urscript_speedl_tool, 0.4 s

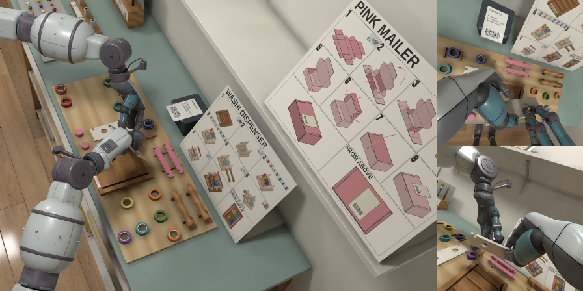R -87 1220 906, 35 80 49, 59 -59 54, 0, tips 21 46 153, 29 66 155, 5 67 153. L -97 1233 969, -5 46 -89, -42 -82 -40, 31, tips 21 -22 153, 22 -93 155, 8 -54 93. Base. Camera 1388, 12 79 61, 99 -16 0

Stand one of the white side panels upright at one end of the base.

speedl(in_tool([0.001, 0.001, 0.001, 0.01, 0.02, -0.03]), a=5) # right
rq_move(255) # right
set_thumb([0.000, 0.000, 0.000]) # right
set_index([0.000, 0.000, 0.000]) # right
set_middle([0.000, 0.000, 0.000]) # right
speedl(in_tool([-0.013, -0.001, -0.064, 0.13, -0.13, 0.08]), a=5) # left
rq_move(189) # left
set_thumb([0.000, 0.000, 0.000]) # left
set_index([0.000, 0.000, 0.000]) # left
set_middle([0.000, 0.000, 0.000]) # left
set_base([0.000, 0.000, 0.000])
